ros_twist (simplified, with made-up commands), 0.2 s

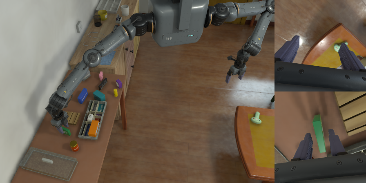R 348 -780 725, 0 -1 -100, -81 59 0, 40. L 187 399 746, 0 0 -100, -14 99 0, 94. Base. Camera 1256 -470 1974, -66 11 -74, 19 98 -2

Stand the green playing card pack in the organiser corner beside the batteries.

right_twist: {linear: {x: 0.002, y: -0.002, z: 0.000}, angular: {x: 0.00, y: 0.00, z: 0.00}}
right_gripper: {position: 0.011}
left_twist: {linear: {x: 0.000, y: 0.000, z: 0.000}, angular: {x: 0.00, y: 0.00, z: 0.00}}
left_gripper: {position: 0.094}
cmd_vel: {linear: {x: 0.000, y: 0.000}, angular: {z: 0.00}}
